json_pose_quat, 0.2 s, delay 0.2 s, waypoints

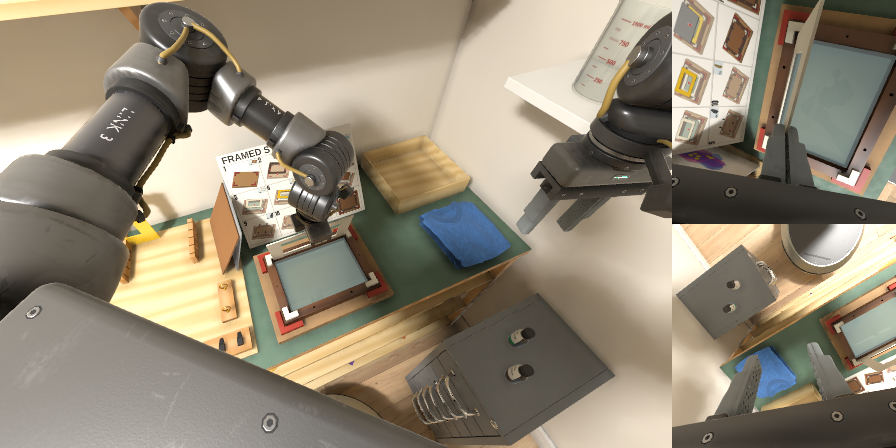R 450 -170 462, 0 0 -100, -42 91 0, 50. L 492 225 210, 27 21 -94, -68 -65 -34, 1. Base. Head 20 52. Camera 121 26 769, 58 21 -79, 34 -94 0
{"right": {"position": [0.450, -0.170, 0.462], "rotation": [0.002, 0.214, -0.977, 0.000], "gripper": 0.050}, "left": {"position": [0.492, 0.225, 0.210], "rotation": [0.153, -0.903, 0.391, -0.085], "gripper": 0.001}, "base": [0.000, 0.000, 0.000], "head": [0.348, 0.907]}

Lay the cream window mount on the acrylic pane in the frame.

{"right": {"rotation": [0.002, 0.213, -0.977, 0.002]}, "left": {"position": [0.494, 0.226, 0.201], "rotation": [0.149, -0.904, 0.392, -0.086], "gripper": 0.000}, "head": [0.347, 0.907]}
